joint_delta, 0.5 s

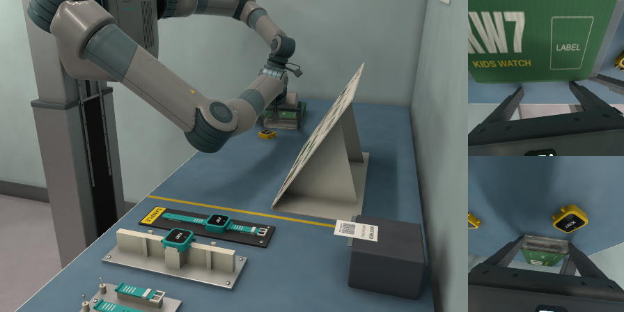R joints 52 -1 -78 91 -119 56 -13, 462 311 26, -6 70 -71, -100 -8 0, 116. L joints 76 75 -102 122 90 -80 58, 352 408 19, -32 -7 -94, 21 -98 0, 120. Torso joints 691. Base. Camera 769 -1069 472, -30 88 -38, 95 32 -1

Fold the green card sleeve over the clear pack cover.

R501498496497496504502490 L484549505609315566599499 B500500500
